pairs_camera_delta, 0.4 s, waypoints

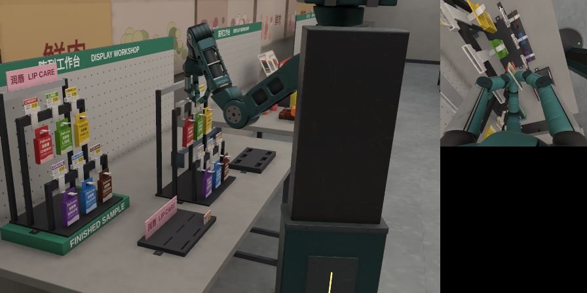R -74 -162 1563, 1 89 46, 21 45 -87, 0, tips 0 -7 152, 10 6 153, -6 4 152. Base. Camera 700, 3 -95 -32

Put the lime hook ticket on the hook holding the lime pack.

position x=-22 y=-54 z=+56 rotation rx=-7.9 ry=+2.4 rz=+2.1 grip=-1 thumb thumb_x=+0 thumb_y=+10 thumb_z=-6 index index_x=-16 index_y=-9 index_z=-10 middle middle_x=+12 middle_y=-7 middle_z=-8 | base forward=+0 left=+0 turn_left=+0.0
